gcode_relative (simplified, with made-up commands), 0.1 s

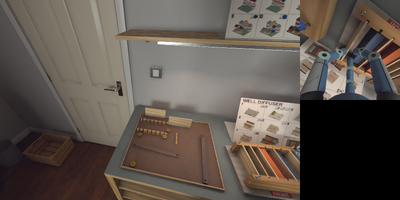R 492 -429 1001, 15 -6 -99, -7 100 -7, 19, tips 0 -18 146, 15 9 147, -15 9 146. Base. Camera 55 229 1574, 78 18 -60, 22 -98 0

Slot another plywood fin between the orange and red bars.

G91 G1 X6.7 Y17.9 Z3.9 A0.4 B0.0 C-2.8 S19.5
